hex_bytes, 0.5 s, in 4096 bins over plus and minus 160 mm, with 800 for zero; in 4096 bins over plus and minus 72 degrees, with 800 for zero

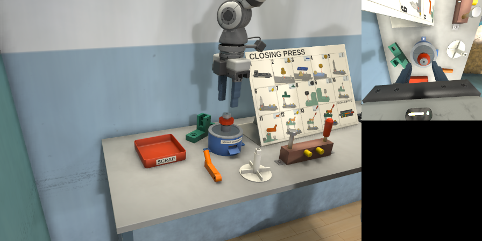R 133 255 724, 0 100 0, 43 1 -90, 51. Camera 408, 0 40 91, 100 0 0

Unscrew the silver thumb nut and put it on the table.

7FB7FA800803800D5E8A7
